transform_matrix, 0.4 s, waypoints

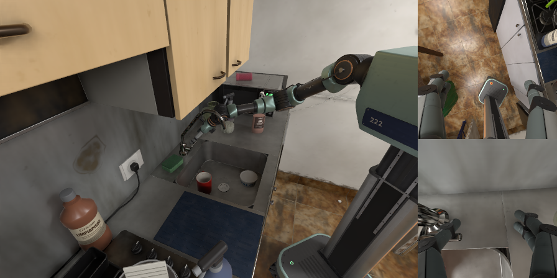R 526 -684 185, 46 -45 -76, -71 -71 -1, 94, tips 0 -56 145, 12 55 147, -12 55 147. L 326 332 543, 25 9 -96, 42 -91 2, 126, tips 0 75 145, 12 -74 147, -12 -74 147. Camera 787 232 813, -29 -78 -56, -93 36 -3
right matrix: 0.533 -0.708 0.464 0.526 -0.544 -0.706 -0.453 -0.684 0.648 -0.011 -0.761 0.185; gripper: 0.094; thumb: 0.000 -0.056 0.145; index: 0.012 0.055 0.147; middle: -0.012 0.055 0.147
left matrix: 0.871 0.420 0.254 0.326 0.410 -0.907 0.092 0.332 0.269 0.024 -0.963 0.543; gripper: 0.126; thumb: 0.000 0.075 0.145; index: 0.012 -0.074 0.147; middle: -0.012 -0.074 0.147

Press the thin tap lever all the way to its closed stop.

right matrix: 0.544 -0.706 0.454 0.524 -0.537 -0.708 -0.458 -0.679 0.645 0.005 -0.764 0.212; gripper: 0.093; thumb: 0.000 -0.056 0.146; index: 0.012 0.055 0.146; middle: -0.012 0.055 0.146
left matrix: 0.871 0.420 0.254 0.327 0.410 -0.907 0.093 0.331 0.270 0.023 -0.963 0.543
